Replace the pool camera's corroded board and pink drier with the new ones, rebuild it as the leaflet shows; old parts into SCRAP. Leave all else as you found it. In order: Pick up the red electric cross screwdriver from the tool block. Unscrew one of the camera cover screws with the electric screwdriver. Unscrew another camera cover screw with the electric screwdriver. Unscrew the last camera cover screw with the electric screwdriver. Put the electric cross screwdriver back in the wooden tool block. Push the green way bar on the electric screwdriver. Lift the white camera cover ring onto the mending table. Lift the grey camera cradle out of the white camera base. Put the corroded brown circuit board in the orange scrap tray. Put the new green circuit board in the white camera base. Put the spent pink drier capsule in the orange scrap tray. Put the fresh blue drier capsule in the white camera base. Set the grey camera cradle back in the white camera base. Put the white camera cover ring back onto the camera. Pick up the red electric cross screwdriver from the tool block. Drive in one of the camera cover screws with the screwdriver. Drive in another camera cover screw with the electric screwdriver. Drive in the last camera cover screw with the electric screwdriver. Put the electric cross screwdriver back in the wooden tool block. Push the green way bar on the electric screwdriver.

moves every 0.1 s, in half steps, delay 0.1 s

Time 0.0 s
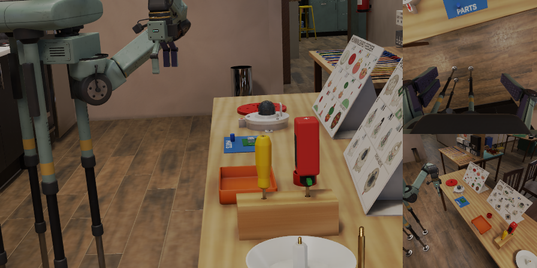C515 R469566683500600500473500404120e474538766

hold
R500494500
R500480500e500482500
R500462500e500464500
R500450500e498452499
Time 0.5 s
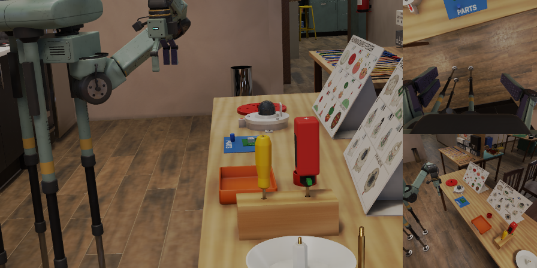C515 R469563683500600500473500404120e474537766

R500450500e499454497
R500454500e501456498
R500460500e502458501
R500474500e502464504
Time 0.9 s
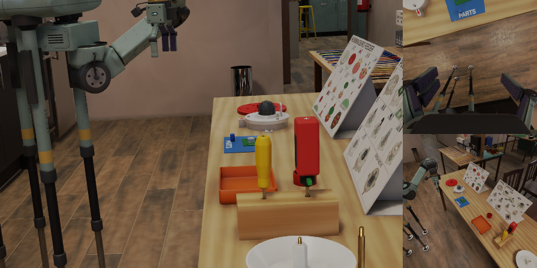C515 R469553683500600500473500404120e474527766

hold
hold
hold
hold
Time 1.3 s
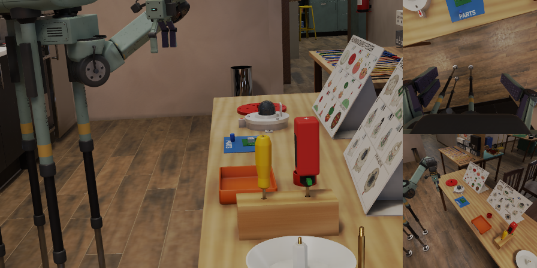C515 R469551683500600500473500404120e474523767

hold
hold
B501497501
B503494502
B505490502
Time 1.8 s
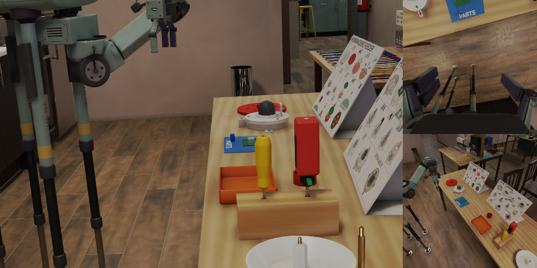C515 R469551683500600500473500404120e474523766

B507487503
B508484504
B510480505
B511477506
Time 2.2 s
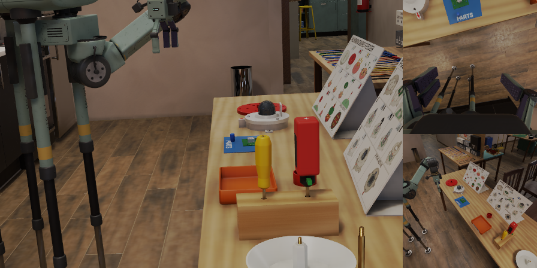C515 R471551678500600500474500404120e475523762

B513474507
B514472507
B516469508
B517466509
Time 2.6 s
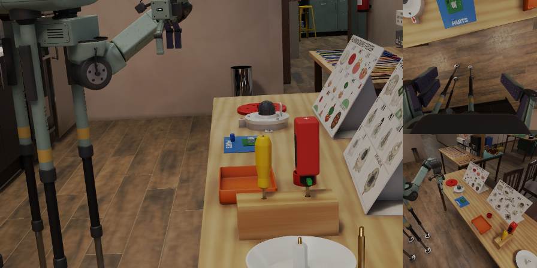C515 R474551669500600500476500403120e477523753

B518464509
B519462510
B520460510
B521459511
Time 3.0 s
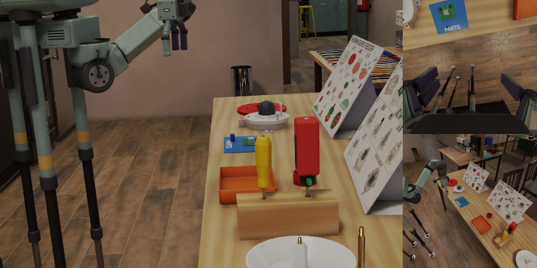C515 R480550656500600500478500402120e480523740

B522456511
B523455512
B522455511
B523453512
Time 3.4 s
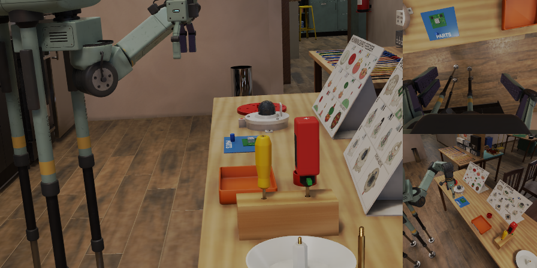C515 R486551640500600500481500402120e484523725

B524453512
B524453512
B524454512
B523453512
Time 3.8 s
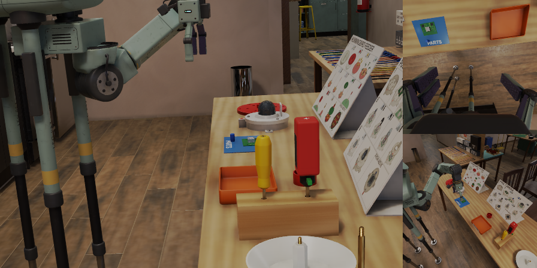C515 R494551624500600500485500401120e489523708

B524453512
B523455512
B522457511
B521457511
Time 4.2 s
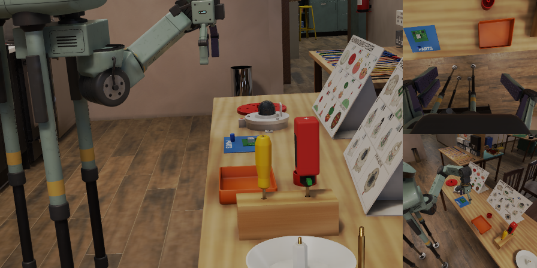C515 R503551608500600500488500401120e495523692

B521458511
B520460510
B520461510
B518464509
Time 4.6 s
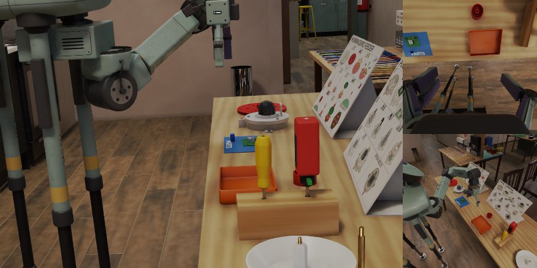C515 R511551594500600500491500400120e500523677

B516467509
B515470508
B514472507
B513475506
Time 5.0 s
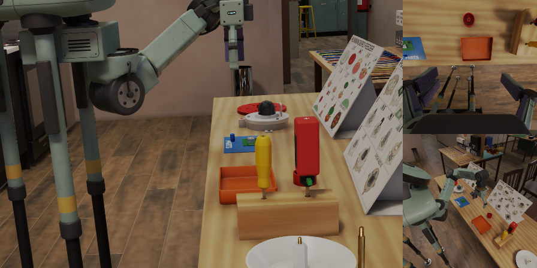C515 R518550583500600500494500400120e505523665

B511478506
B510481505
B508484504
B506487503
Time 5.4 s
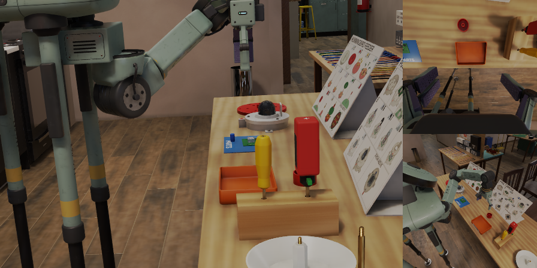C515 R523551575500600500495500400120e509523658

B504491503
B502495502
hold
hold
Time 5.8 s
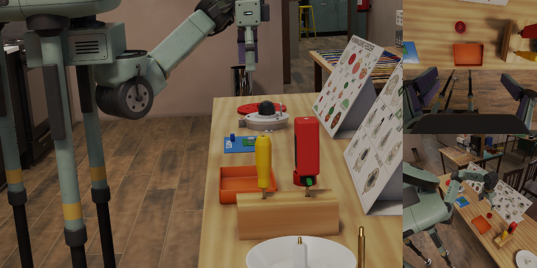C515 R525551572500600500496500400120e510523654

hold
hold
R508508460499500497460
R518516419500498493460
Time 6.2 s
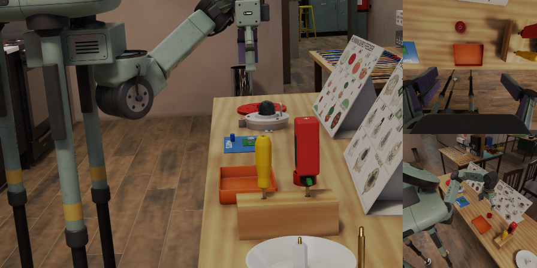C515 R525551572500600500496500400120e510523655

R524522390501498491460e554496406
R526524382500498488460e560508396
R527526378499498487460e562522385
R525526377499498487467e545514387
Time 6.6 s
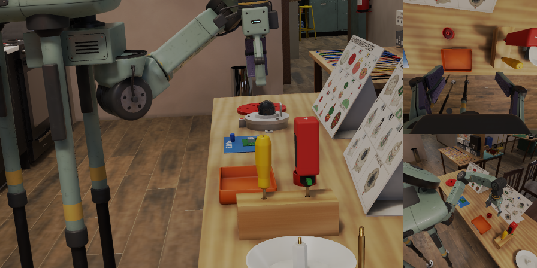C515 R529554552505600501497501400099e519522638

R525526377497500489500
R527522378497500489500e522510389
R525520388497498489500e522524393
R521520402497498489500e513520407
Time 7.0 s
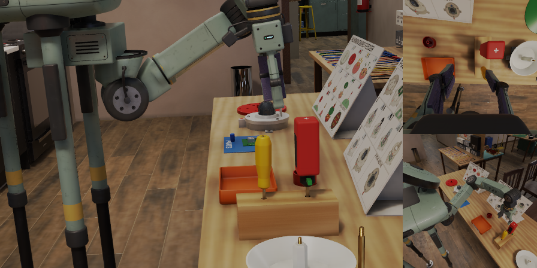C515 R535560527513599501498501400066e527524614

R513514442
R504504479
hold
hold
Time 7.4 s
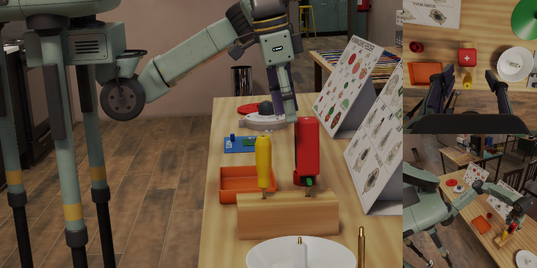C515 R537562514517599500499501400066e528526601

R527508505
R550520510
R549544509
R527564503
